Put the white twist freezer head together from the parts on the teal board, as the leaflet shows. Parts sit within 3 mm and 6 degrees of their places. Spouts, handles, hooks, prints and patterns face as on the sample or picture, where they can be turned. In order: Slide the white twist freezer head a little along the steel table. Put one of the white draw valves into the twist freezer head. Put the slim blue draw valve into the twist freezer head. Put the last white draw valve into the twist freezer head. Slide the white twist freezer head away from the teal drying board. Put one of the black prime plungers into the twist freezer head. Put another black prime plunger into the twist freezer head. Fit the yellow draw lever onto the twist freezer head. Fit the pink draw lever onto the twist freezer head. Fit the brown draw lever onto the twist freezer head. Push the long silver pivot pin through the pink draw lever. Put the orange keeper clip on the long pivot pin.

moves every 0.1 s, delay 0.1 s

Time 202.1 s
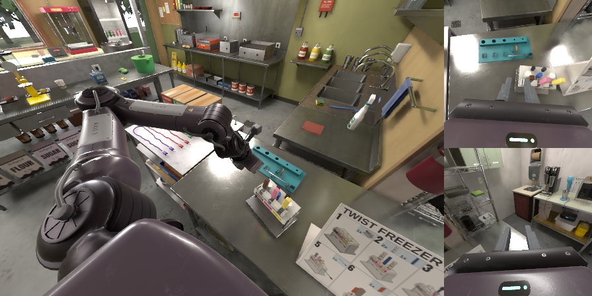C544 R655555174594531513515496401031e572487219 L530609344553576536556500417026e420548333 E540544

R510512546490485502500e490502515 L457474521505499493500
R511512545490485502500e493505517 L461470519504499494500
R511512544489485502500e498509521 L464465518502499496500
R511511542489485503500e501510520 L466463517501499498500
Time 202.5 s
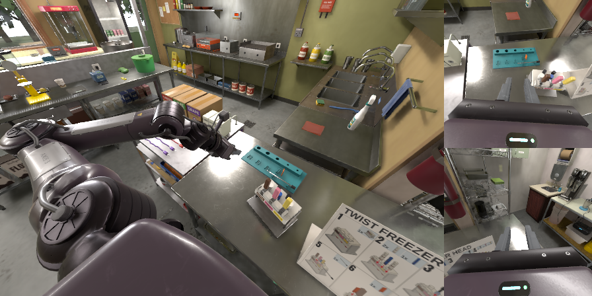C544 R660559195588537528537482409031e572489226 L512598353561566543557500418026e397557309 E540544

R511511540490485503500e503510517 L467462516
R510511538490485502500e504510515 L466461515
R509511535490485502500 L466460515
R509510532490485502500 L468462514
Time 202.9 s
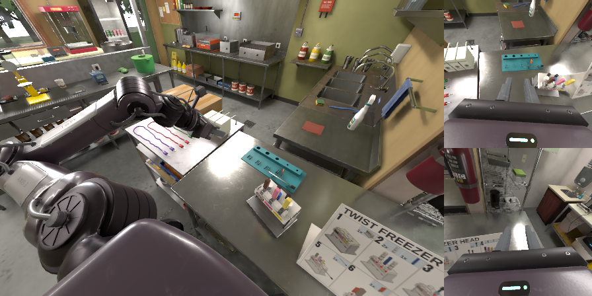C544 R665566216577547542559468426031e573494235 L495580362562565544557500418026e391563298 E540544

R509510531490485502500 L471465512
R509510529491486502500 L476470510e499490501
R509510527492487501500 L481475508e498486499
R508508522493489501500 L485481505500500500500e499490500
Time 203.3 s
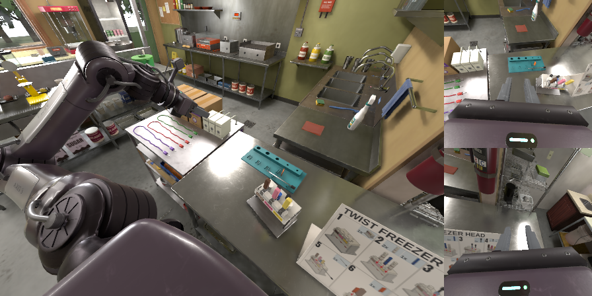C544 R670570230566556550575461446031e576499239 L483565367562565544558500418026e391559298 E540544

R506506517494491501500 L490486503e500495500
R504504512496493501500 L494491502e500495500
R503503508497496501500 L497496500e501498501
R502502504498498500500 Le501500502
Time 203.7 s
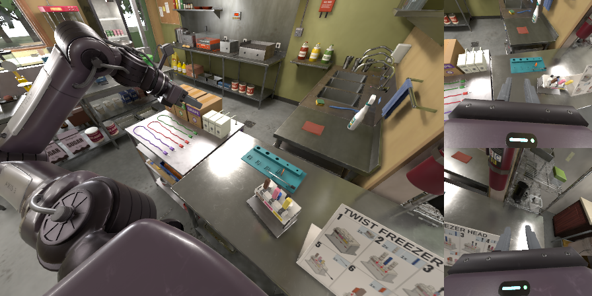C544 R672572237559561553581458459031e577501240 L479560369563565544557500418026e391557298 E540544

hold
hold
hold
hold
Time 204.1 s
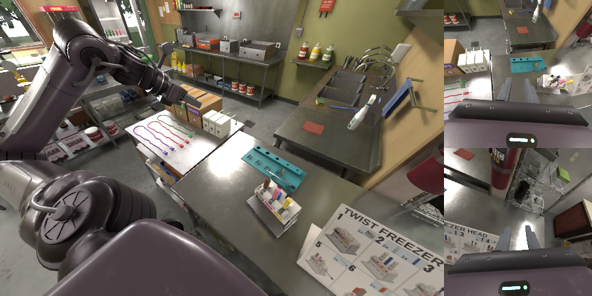C544 R672573239558562553582457461031e577501241 L479560369563565544558500418026e391557298 E540544

hold
hold
R500499497 L501499497
R500499496
hold
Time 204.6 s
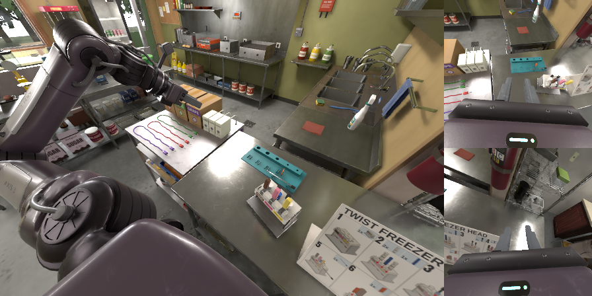C544 R672573238558562553582457461031e578501240 L479560369562565544558499418026e391557298 E540544

hold
hold
B500503503
B501513513
B501527525
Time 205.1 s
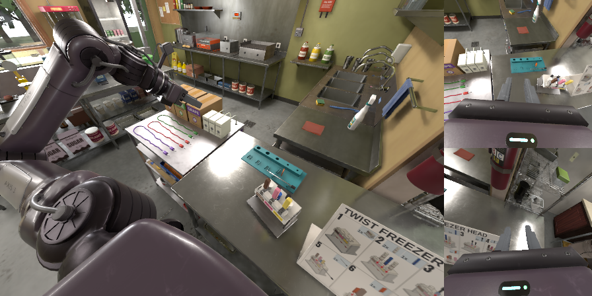C544 R672573238558562553582457461031e577501241 L479560369562565544558500418026e390557298 E540544

B501539535
B501545541
B501545542
R497498499500500500500 B501540537
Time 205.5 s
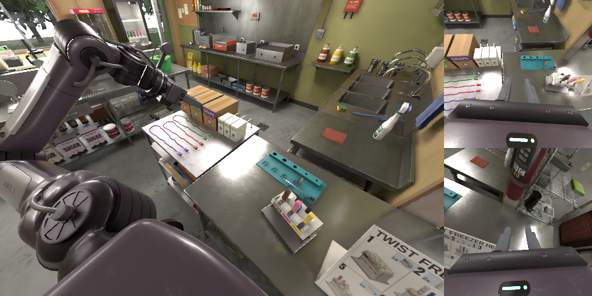C544 R671573239558562553582458461031e575501242 L478560370562565544558500418026e389557299 E540544

L504497493501500500500 B501530528
B500516515
B500507507
L508496492 B503511511
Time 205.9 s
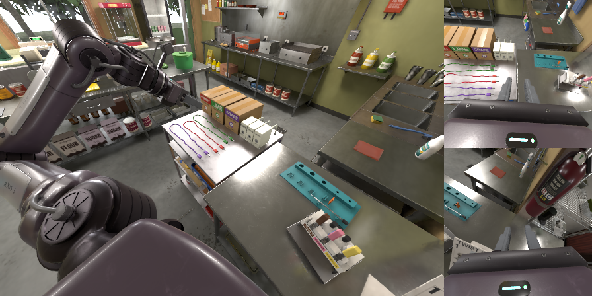C545 R674571237558562552581457461031e582501237 L481561367563564544558499418026e394557295 E540544

R502501499 B506524523
B508536534
B509544540
B510546540
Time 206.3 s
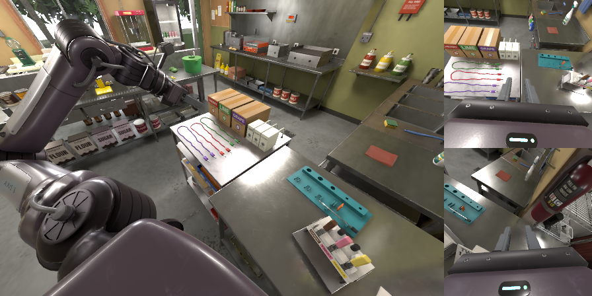C544 R672575239557562553582459461031e573501245 L479559370562565545558501418026e386557302 E540544

B509541535
B507529526
B503515514
hold
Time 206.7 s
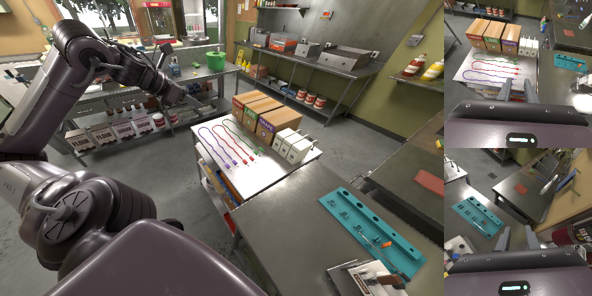C545 R673571237558562552581456461031e581501236 L480562368563564543558498419026e394557293 E540544

hold
hold
hold
hold
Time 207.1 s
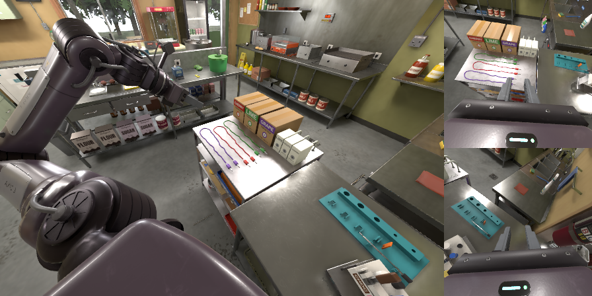C544 R673574238557562553582458461031e577501242 L480559368562564544558501418026e389557300 E540544

hold
hold
hold
hold
